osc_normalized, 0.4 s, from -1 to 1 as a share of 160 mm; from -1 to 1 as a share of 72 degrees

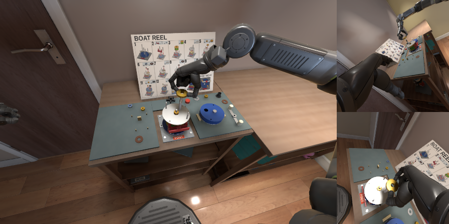R 475 -153 164, -15 15 -98, 70 71 0, 21, tips 17 22 107, 17 70 108, 6 45 63, -10 43 56, -22 42 51. L 389 345 186, 21 -45 -87, -37 78 -50, 96, tips 15 12 123, 21 -106 124, 4 -106 125, -13 -107 122, -28 -104 102. Base. Head -13 40. Camera 158 -18 458, 63 -17 -76, -22 -97 4

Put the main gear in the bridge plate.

[0.003, -0.002, -0.034, 0.000, 0.000, 0.000, 0.88, 0.000, 0.000, 0.000, 0.000, 0.000, 0.000, 0.000, 0.000, 0.000, 0.000, 0.000, 0.000, 0.000, 0.000, 0.000, 0.000, 0.000, 0.000, 0.000, 0.000, 0.000, -1.00, 0.000, 0.000, 0.000, 0.000, 0.000, 0.000, 0.000, 0.000, 0.000, 0.000, 0.000, 0.000, 0.000, 0.000, 0.000, 0.000, 0.000, 0.000, 0.000, 0.000]
